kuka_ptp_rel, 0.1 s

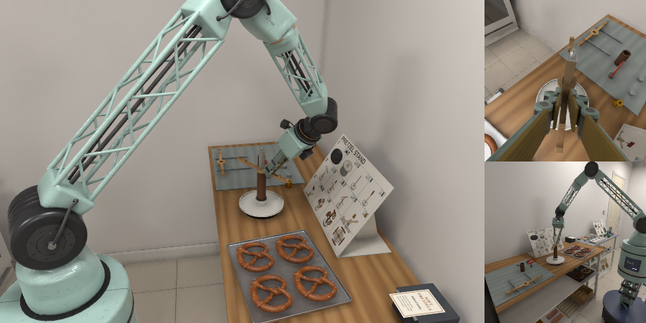R joints 66 43 102 -133 -55 -136, 515 -593 198, 49 36 -79, 59 -81 0, 15. Torso joints 155. Base. Camera -647 -336 862, 88 -11 -47, -14 -99 -2

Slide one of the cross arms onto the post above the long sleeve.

GRIP(28.6)
